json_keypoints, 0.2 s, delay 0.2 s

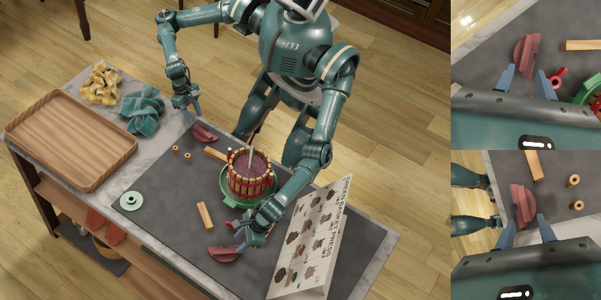R 416 -120 97, -4 41 -91, 99 12 0, 43. L 664 364 92, 32 -25 -91, -63 -78 0, 43. Base. Camera 1269 833 1594, -44 -41 -80, -71 70 4
{"right": {"points": [421.3, -168.4, 206.0, 384.9, -123.2, 96.4, 447.1, -115.9, 96.7]}, "left": {"points": [625.9, 394.0, 201.4, 644.1, 339.1, 91.7, 683.3, 388.0, 91.6]}, "base": [0.0, 0.0, 0.000]}

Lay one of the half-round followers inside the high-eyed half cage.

{"right": {"points": [421.5, -168.2, 206.1, 385.1, -123.1, 96.4, 447.3, -115.7, 96.7]}, "left": {"points": [639.9, 387.8, 165.7, 656.8, 333.5, 55.5, 696.6, 381.8, 55.6]}}
